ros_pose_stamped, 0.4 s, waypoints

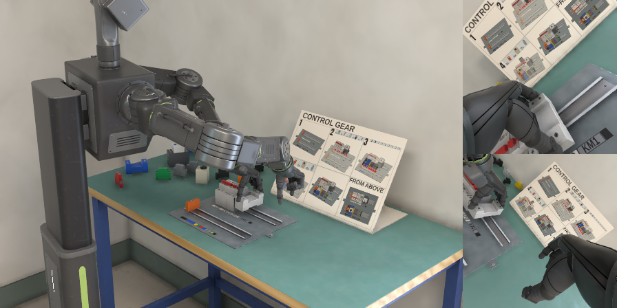R 431 -332 151, 0 0 -100, 90 44 0, 37, tips 13 5 104, 13 73 105, 5 36 62, -8 34 55, -17 33 50. L 456 -98 60, 0 0 -100, -98 -20 0, 81, tips 13 9 103, 18 -87 105, 3 -87 105, -11 -84 102, -23 -84 88. Base. Camera -640 -1828 973, 48 80 -35, 86 -51 -1
right_pose: {position: {x: 0.4311, y: -0.3316, z: 0.1506}, orientation: {x: 0.529, y: 0.849, z: -0.001, w: 0.000}}
right_gripper: {position: 0.0366}
right_thumb: {thumb_x: 0.0128, thumb_y: 0.0054, thumb_z: 0.1045}
right_index: {index_x: 0.0130, index_y: 0.0726, index_z: 0.1054}
right_middle: {middle_x: 0.0052, middle_y: 0.0365, middle_z: 0.0624}
right_ring: {ring_x: -0.0080, ring_y: 0.0341, ring_z: 0.0553}
right_little: {little_x: -0.0175, little_y: 0.0327, little_z: 0.0499}
left_pose: {position: {x: 0.4562, y: -0.0978, z: 0.0604}, orientation: {x: -0.774, y: 0.633, z: 0.002, w: 0.000}}
left_gripper: {position: 0.0806}
left_thumb: {thumb_x: 0.0125, thumb_y: 0.0091, thumb_z: 0.1033}
left_index: {index_x: 0.0180, index_y: -0.0872, index_z: 0.1048}
left_middle: {middle_x: 0.0033, middle_y: -0.0872, middle_z: 0.1053}
left_ring: {ring_x: -0.0106, ring_y: -0.0841, ring_z: 0.1020}
left_little: {little_x: -0.0234, little_y: -0.0843, little_z: 0.0877}
base: {forward: 0.0000, left: 0.0000, turn_left: 0.000}

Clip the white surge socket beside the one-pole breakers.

right_pose: {position: {x: 0.4311, y: -0.3317, z: 0.1505}, orientation: {x: 0.529, y: 0.849, z: -0.001, w: -0.001}}
right_gripper: {position: 0.0370}
right_thumb: {thumb_x: 0.0128, thumb_y: 0.0057, thumb_z: 0.1045}
right_index: {index_x: 0.0130, index_y: 0.0723, index_z: 0.1054}
right_middle: {middle_x: 0.0052, middle_y: 0.0365, middle_z: 0.0625}
right_ring: {ring_x: -0.0081, ring_y: 0.0341, ring_z: 0.0550}
right_little: {little_x: -0.0181, little_y: 0.0327, little_z: 0.0491}
left_pose: {position: {x: 0.4560, y: -0.0967, z: 0.0531}, orientation: {x: -0.773, y: 0.634, z: 0.000, w: -0.001}}
left_gripper: {position: 0.0690}
left_thumb: {thumb_x: 0.0128, thumb_y: -0.0141, thumb_z: 0.1054}
left_index: {index_x: 0.0169, index_y: -0.0731, index_z: 0.1082}
left_middle: {middle_x: 0.0033, middle_y: -0.0818, middle_z: 0.1057}
left_ring: {ring_x: -0.0107, ring_y: -0.0842, ring_z: 0.1022}
left_little: {little_x: -0.0234, little_y: -0.0845, little_z: 0.0878}
base: {forward: 0.0001, left: 0.0000, turn_left: 0.000}
